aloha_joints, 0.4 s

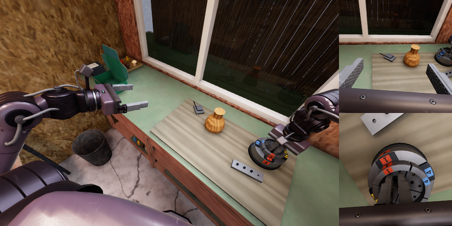R joints 99 45 -112 80 -75 8 163, 546 -297 100, 0 0 -100, 60 80 0, 8. L joints -34 44 61 144 -59 9 -100, 421 270 337, 79 -53 -31, -55 -84 3, 110. Torso joints 766. Base. Camera 128 29 636, 63 25 -74, 37 -93 0
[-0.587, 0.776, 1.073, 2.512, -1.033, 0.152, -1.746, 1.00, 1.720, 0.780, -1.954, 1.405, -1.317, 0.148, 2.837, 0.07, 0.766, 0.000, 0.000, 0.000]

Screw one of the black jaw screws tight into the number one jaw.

[-0.587, 0.776, 1.073, 2.512, -1.033, 0.152, -1.746, 1.00, 1.720, 0.780, -1.953, 1.405, -1.318, 0.148, 2.838, 0.21, 0.766, 0.000, 0.000, 0.000]
